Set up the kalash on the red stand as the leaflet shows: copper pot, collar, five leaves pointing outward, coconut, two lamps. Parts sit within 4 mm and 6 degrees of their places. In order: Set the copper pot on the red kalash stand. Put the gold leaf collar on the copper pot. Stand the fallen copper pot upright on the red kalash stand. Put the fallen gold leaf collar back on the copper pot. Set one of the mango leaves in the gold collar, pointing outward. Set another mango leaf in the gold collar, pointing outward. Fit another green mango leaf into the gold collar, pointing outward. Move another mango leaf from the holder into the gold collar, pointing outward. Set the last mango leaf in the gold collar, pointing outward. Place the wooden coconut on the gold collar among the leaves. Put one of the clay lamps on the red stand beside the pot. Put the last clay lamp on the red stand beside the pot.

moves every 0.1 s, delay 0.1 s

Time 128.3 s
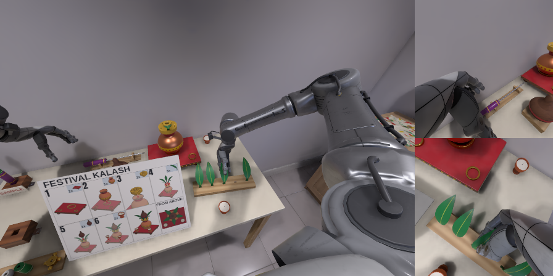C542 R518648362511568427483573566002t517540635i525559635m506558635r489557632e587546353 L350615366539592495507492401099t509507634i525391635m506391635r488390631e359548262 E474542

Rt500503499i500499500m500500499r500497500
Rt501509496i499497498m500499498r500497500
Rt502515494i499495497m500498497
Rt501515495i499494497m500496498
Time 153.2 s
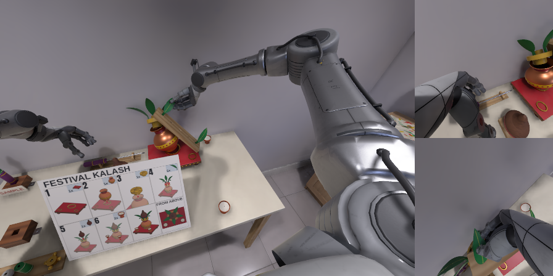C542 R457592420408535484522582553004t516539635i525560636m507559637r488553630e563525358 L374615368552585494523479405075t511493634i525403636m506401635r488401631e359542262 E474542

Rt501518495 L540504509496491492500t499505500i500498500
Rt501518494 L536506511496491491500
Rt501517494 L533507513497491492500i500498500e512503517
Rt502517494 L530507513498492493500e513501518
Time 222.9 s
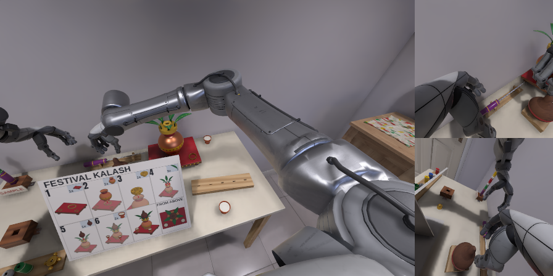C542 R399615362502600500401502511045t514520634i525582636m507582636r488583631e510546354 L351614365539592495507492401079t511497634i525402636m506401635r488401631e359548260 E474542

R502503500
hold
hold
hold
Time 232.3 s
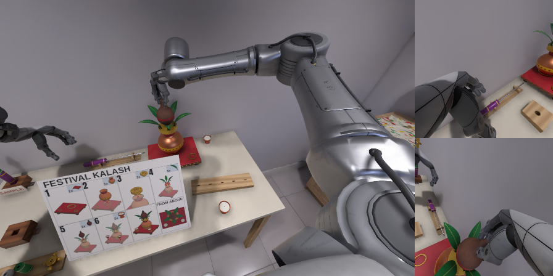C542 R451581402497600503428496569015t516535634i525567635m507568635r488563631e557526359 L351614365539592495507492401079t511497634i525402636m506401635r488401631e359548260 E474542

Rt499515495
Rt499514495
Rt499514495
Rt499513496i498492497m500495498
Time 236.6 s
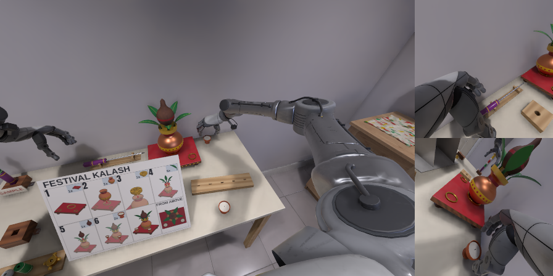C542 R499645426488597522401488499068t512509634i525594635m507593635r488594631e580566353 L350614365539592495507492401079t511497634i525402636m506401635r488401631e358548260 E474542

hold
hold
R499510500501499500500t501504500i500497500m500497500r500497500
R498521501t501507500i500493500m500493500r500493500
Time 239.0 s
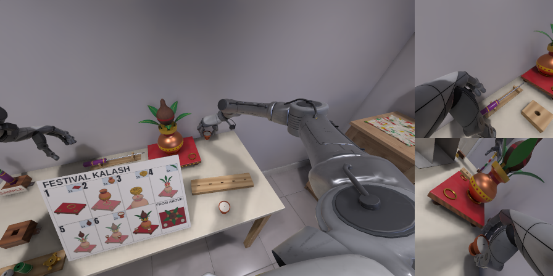C542 R497645428488597522401488498040t514522634i525577635m507579635r488572631e576568354 L350614365539592495507492401079t511497634i525402636m506401635r488401631e358548260 E474542

R493466482500493500500t501514498e506481501
R488479468500486500500t501514498e505489500
R482490455500479500500t501514497e501500500
R479497449499476500500t501514497e499505499
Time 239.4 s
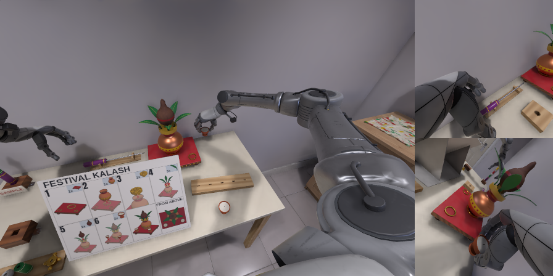C542 R493633418485597521402489482040t514522634i525577635m507579635r488572631e581559354 L350614365539592495507492401079t511497634i525402636m506401635r488401631e358548260 E474542

R479497449499477500500t501514497e494505502
R478499451499478500500t500514498e489506504
R478501455499479500500t500514498
R483504466499484500500t500514498
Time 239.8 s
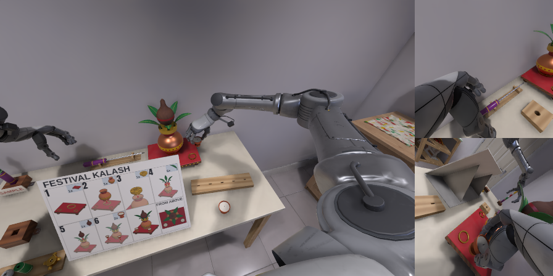C542 R484633397480597515414489451040t514522634i525577635m507579635r488572631e582560354 L350614365539592495507492401079t511497634i525402636m506401635r488401631e358548260 E474542

R490505478499489500500t500514497
R496503489t500514497
R499501496t500514497
Rt500514498
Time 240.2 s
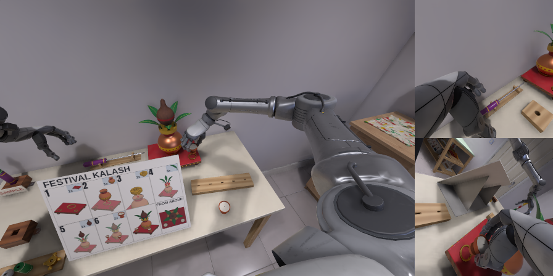C542 R480634389478597511421489440040t514522634i525577635m507579635r488572631e579562354 L351614365539592495507492401079t511497634i525402636m506401635r488401631e358548260 E474542

Rt500514498
R500499499t500514498
R499503499t500514497i500492499
R499508500t500514497
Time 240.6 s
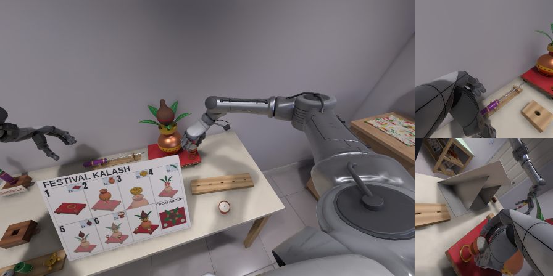C542 R480635389478597511421489440040t514522634i525577635m507579635r488572631e578562354 L350614365539592495507492401079t511497634i525402636m506401635r488401631e358548260 E474542

R499510500500500501500t500514497
R498510500t500513497i499492498
R498509499t500513497
R498509500t500514497
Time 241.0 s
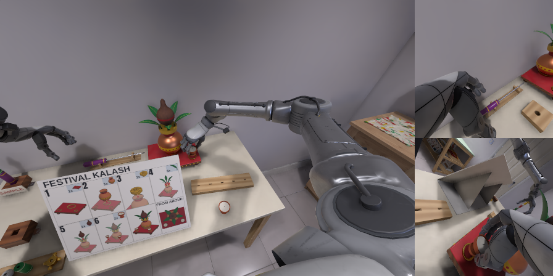C542 R479639389477597511421488440040t514522634i525577636m507579636r488572631e577566354 L350614365539592495507492401079t511497634i525402636m506401635r488401631e358548260 E474542

R499510500t500514498
R500510499t500514498
Rt500514498e495503501
R501501499t500514497
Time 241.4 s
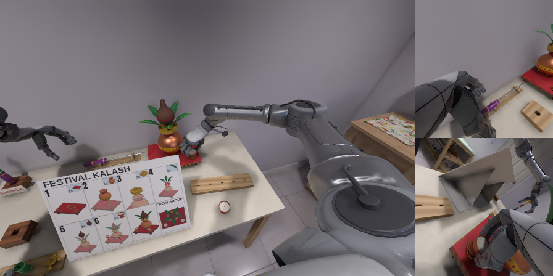C542 R478644389477597510421488440040t514522634i525577635m507579635r488572631e576569354 L351614365539592495507492401079t511497634i525402636m506401635r488401631e358548260 E474542

Rt500514497
Rt500514497
Rt500514498
Rt500514498
R500499499500500501500t500507499i499496499m500497499
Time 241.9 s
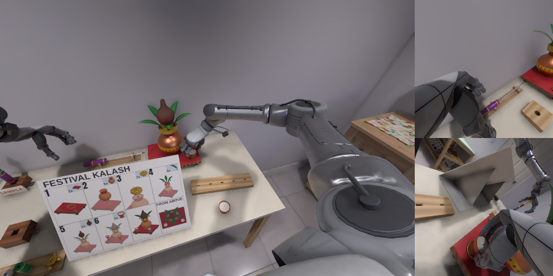C542 R479644389477597511421488440040t514522634i525577635m507579636r488572631e575568354 L350614365539592495507492401079t511497634i525402636m506401635r488401631e358548260 E474542

R500500499t500500499i500500501m500499500
Rt500499500i500501500m500501500r500501500
hold
R501499500t500499500i500501499m500501500r500502500
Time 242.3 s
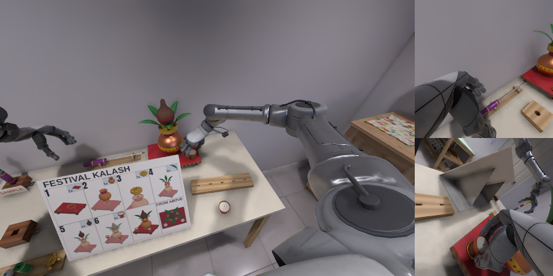C542 R478644389476597511421487440042t514520634i525578636m507579636r488572631e575569354 L350614365539592495507492401079t511497634i525402636m506401635r488401631e358548260 E474542

Ri500501500m500502500r500502500
Rt499496500i500506500m500505500r500506500
Rt500499500i500504500m500502500r500504500
Rt499496500i500506500m500504500r500508500
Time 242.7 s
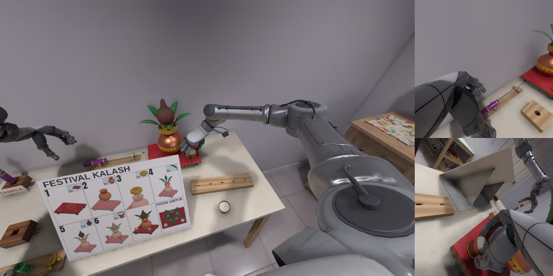C542 R478644389476597511421487440046t513518634i525580636m507582636r488575631e575569354 L350614365539592495507492401079t511497634i525402636m506401635r488401631e358548260 E474542

Rt499495500i500506500m500506500r500512500
Rt499496500
hold
Rm499501500
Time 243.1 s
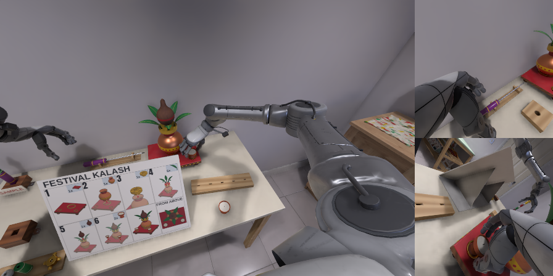C542 R478644389476597511421487440058t512513634i525588636m507588636r488588631e575569354 L351614365539592495507492401079t511497634i525402636m506401635r488401631e358548260 E474542

hold
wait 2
R503487497 L512492497500503501500i500501500m500502500r500502500
R507475496 L525484496500507503500t500498500i500504500m500505500r500505500
R513466499500502500500e512480500 L537474494501511505500
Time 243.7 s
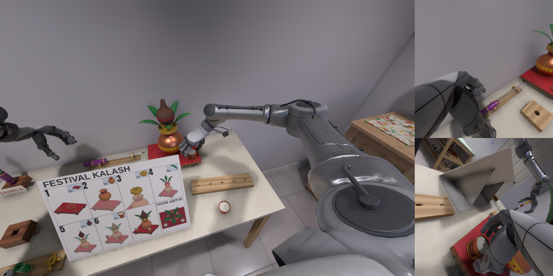C542 R479643389477597511421488440060t512513634i525588636m506589636r488589631e577568354 L352613365538592495506492401079t511497634i525402636m506402635r488401631e358547259 E474542

R520466505498505500500e515479498 L545468492501513505500i500503500
R530479519496512501500e517489495 L550467492501514505500t500498500
R539494533495519502500e519498492 L552467493501515505500
R544499540494522502500e516500493 L552466493501515505500t500498500
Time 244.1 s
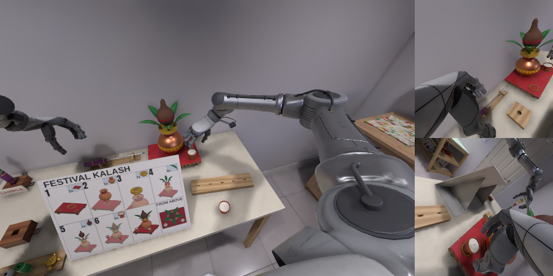C542 R487630393477597511416486448060t512513634i525588636m506589636r488590631e585560353 L370602363529595490488493401073t511495634i525406636m506406635r488406631e356538256 E474542

R543493540494523503500e515499493 L552466492502515505500
R540485538494523503500e514495493 L552466491502515505500t500498500
R538477538495523504500e512490495 L552465491502515505500t500499500i500501500m500501500
R535473535496522504500 L552466491502515504500t500489500i500507500m500504500e511481511
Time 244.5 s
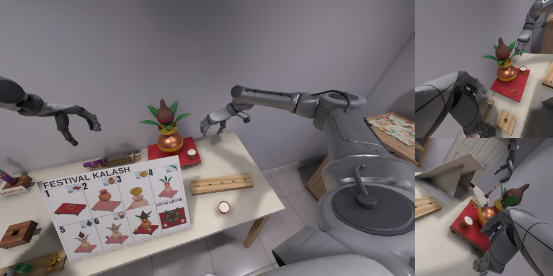C542 R505628410476597509404479481060t512513634i525588636m506589636r488590631e593558348 L391588359518597487467494406071t511493634i525406636m506406635r488406631e357529255 E474542

R532472532496520504500 L551466491503515504500t500500499i500501500m501500500e512480513
R525476525497516503500 L551466491503515504500t500496500i500502500m500501500e513481514
R517483517499511502500 L551466491503515504500t499504500i500496500m500498500
R507491508500506501500 L551467491504515504500t500502500
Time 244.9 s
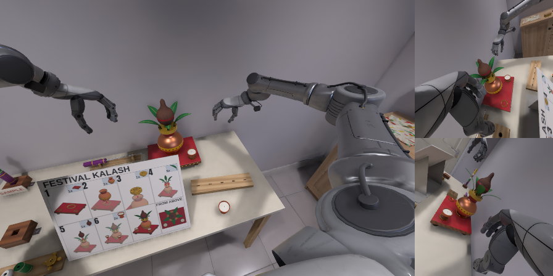C542 R519617425474596510404473511060t512513634i525588636m506589636r488590631e598552346 L413573356508599489448494415065t512490634i525409636m507407635r488406631e362519259 E474542

R502496502 L552468490504515503500
L552474488504515503500e518486518
L554481487505516503500e519487518
L557494484505517503500
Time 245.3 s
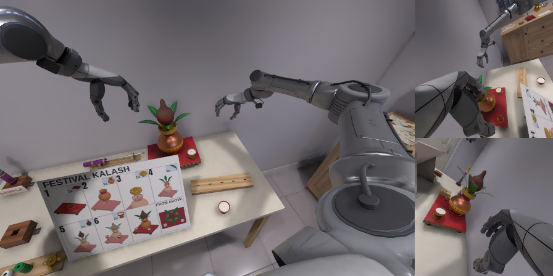C542 R521615427473596511405472516060t512513634i525588636m506589636r488590631e598551346 L436561353500600494430495429069t512491634i525406636m506407635r488406631e368512265 E474542

L556506482506517503500
L550520481506516502500
L545531481505514502500
L539540481504512501500e511516520
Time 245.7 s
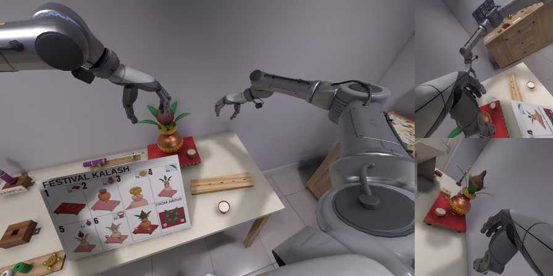C542 R521615427473596511405472516060t512513634i525588636m506589636r488590631e598551346 L459563346494600503415496448069t512491634i525406636m506406635r488406631e375510273 E474542

L535545481504512500500e510519519
L533546481504511500500e510526520
L532547481505511500500
L532548481505511500500
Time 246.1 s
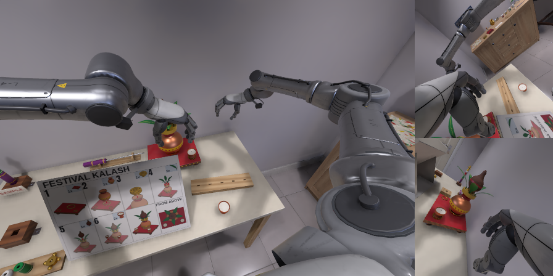C542 R520615427473596511405472516060t512513634i525588636m506589636r488590631e598551346 L475581339493599510407497463069t512492634i525406636m506406635r488406631e380518282 E474542

L532547482504511500500
L532547482504510500500
L532547481505510500500
L532547481505511500500
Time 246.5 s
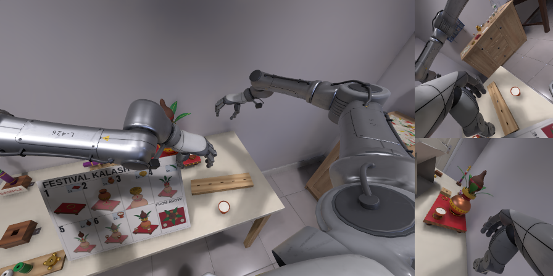C542 R520615427473596511405472516060t512513634i525588636m506589636r488590631e598551346 L490602332494598517402498479069t512492634i525406636m506406635r488406631e386534291 E474542

L532547482504511500500
L532547482504511499500
L531547482505510499500
L527546484504509499500
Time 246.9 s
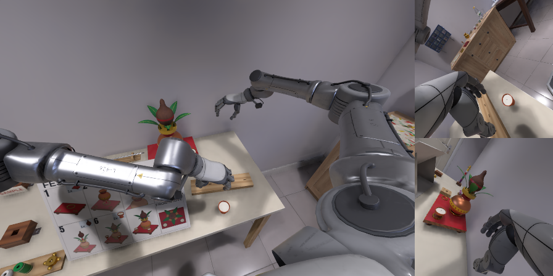C542 R520615427473596511405472516060t512513634i525588636m506589636r488590631e598551346 L504622325497597524400498495069t512492634i525406636m506406635r488406631e396555297 E474542

L523545486504508499500
L514537492503505499500
L505528496
L500515498
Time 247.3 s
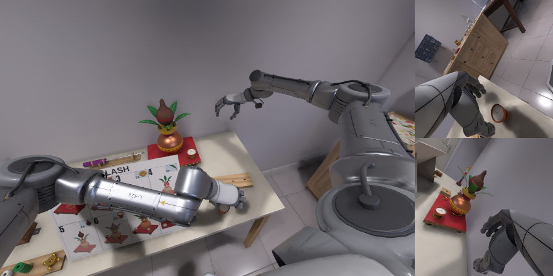C542 R520615427473596511405472516060t512513634i525588636m506589636r488590631e598551346 L514641320501596529400499506069t512492634i525406636m506406635r488406631e404573297 E474542

hold
hold
hold
hold
hold
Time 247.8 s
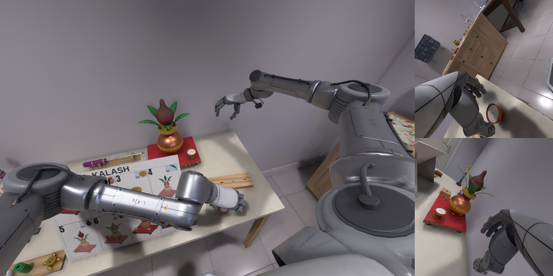C542 R520615427473596511405472516060t512513634i525588636m506589636r488590631e598551346 L515645320501596529400499506069t512492634i525406636m506406635r488406631e405577296 E474542

R498498498 L498500499
L497500499
hold
R500499498
hold
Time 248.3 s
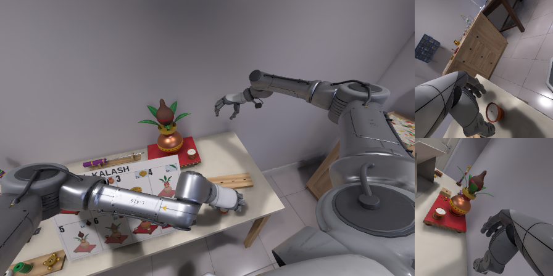C542 R520615427473596511405472516060t512513634i525588636m506589636r488590631e598551346 L514645320501596529400499506069t512492634i525406636m506406635r488406631e404577296 E474542

L500500499t500499500m500501500r500501500
L501508503t501496500i500504500m500505500r500505500
L502518507t501494500i500505500m500506500r500506500
L502523508t501492500i500508500m500509500r500508500
L500522507500500500500t501496500i500504500m500505500
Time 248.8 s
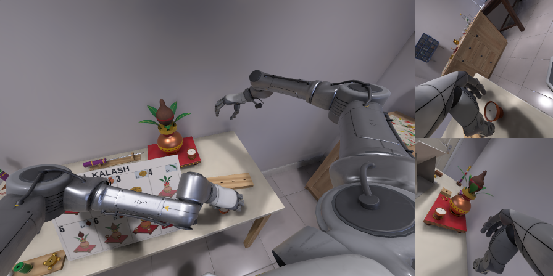C542 R520615427473596511405472516060t512513634i525588636m506589636r488590631e598551346 L515649322501596529400499507062t512488634i524409636m506411636r488410631e405579296 E474542

L500513503t501497500i500505500m500505500r500505500
Lt501497500i500505500m500503500r500503500
Lt501496500
L499499499m500502500r500501500
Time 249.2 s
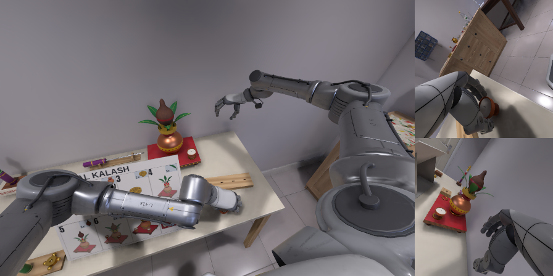C542 R520615427473596511405472516060t512513634i525588636m506589636r488590631e598551346 L515656324501596529400499507050t513483634i524416636m506417636r488416631e407582295 E474542

Lt500499500i500502500r500502500
Lt500497500i500505500m500505500r500505500
Lt501496500i500506500m500505500r500505500
Lt501495500i500506500m500505500r500505500
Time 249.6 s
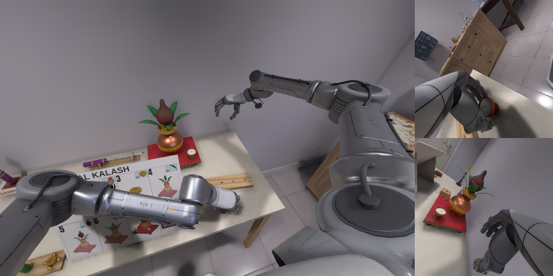C542 R520615427473596511405472516060t512513634i525588636m506589636r488590631e598551346 L515656324501596529400499507044t513480634i524420636m506420636r488419632e407582295 E474542

Lt500498499i500502499m500501499r500506500
Lt501492499i500504499m500502499
Lt501487498i500506499m500503499
Lt501486498i499507499
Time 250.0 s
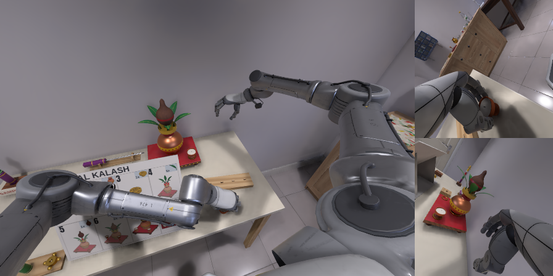C542 R520615427473596511405472516060t512513634i525588636m506589636r488590631e598551346 L515656324501596529400499507041t514480634i525422635m506422635r489426632e407582295 E474542

L500498499t501486498i499508499m500505499r500501500
L500487499t501487497i499509498m500506498r500502500e500487505
L500473499t501487498e498477508
L499462498t501487498e497469510
